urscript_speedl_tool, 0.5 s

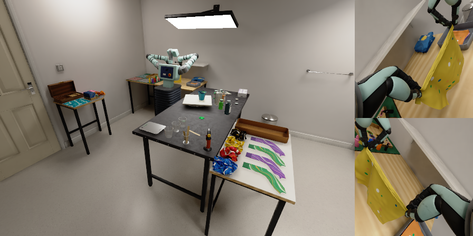R 51 551 2963, -2 100 -6, 28 7 96, 0, tips 12 29 105, 18 40 105, 4 41 105. L -127 559 3063, -5 100 -4, -75 -6 -66, 0, tips 12 -33 105, 18 -42 105, 4 -39 106. Base. Camera 1615, 0 45 89, 100 0 0

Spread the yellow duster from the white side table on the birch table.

speedl(in_tool([-0.022, 0.079, 0.077, -0.07, -0.01, 0.01]), a=5) # right
rq_move(254) # right
set_thumb([0.000, 0.000, 0.000]) # right
set_index([0.000, 0.000, 0.000]) # right
set_middle([0.000, 0.000, 0.000]) # right
speedl(in_tool([-0.024, -0.079, 0.079, 0.07, 0.00, -0.06]), a=5) # left
rq_move(255) # left
set_thumb([0.000, 0.000, 0.000]) # left
set_index([0.000, 0.000, 0.000]) # left
set_middle([0.000, 0.000, 0.000]) # left
set_base([0.000, 0.000, 0.000])
